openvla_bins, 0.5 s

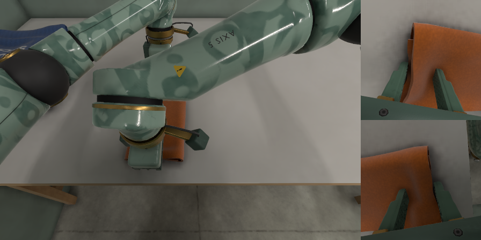R -54 69 373, 1 43 90, -2 90 -43, 39. L -51 -120 508, 0 71 71, -2 71 -71, 39. Base. Head 0 54. Camera 1161, 0 -58 -81

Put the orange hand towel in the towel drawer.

129 128 128 129 127 129 49 128 128 128 128 129 128 60 128 128 128 128 128
